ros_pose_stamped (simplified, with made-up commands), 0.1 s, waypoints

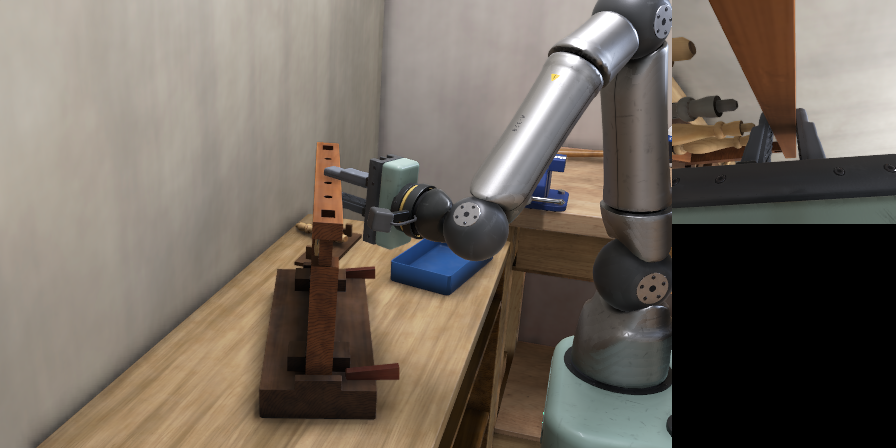R 452 205 251, 93 -38 3, -4 -2 100, 21. Base. Camera 135 1178 568, 29 -89 -34, -95 -31 2
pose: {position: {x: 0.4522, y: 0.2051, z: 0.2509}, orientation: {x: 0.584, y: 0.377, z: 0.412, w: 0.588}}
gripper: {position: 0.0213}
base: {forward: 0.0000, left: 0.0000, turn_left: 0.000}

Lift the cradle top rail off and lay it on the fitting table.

pose: {position: {x: 0.4491, y: 0.2035, z: 0.2492}, orientation: {x: 0.590, y: 0.372, z: 0.416, w: 0.583}}
gripper: {position: 0.0001}
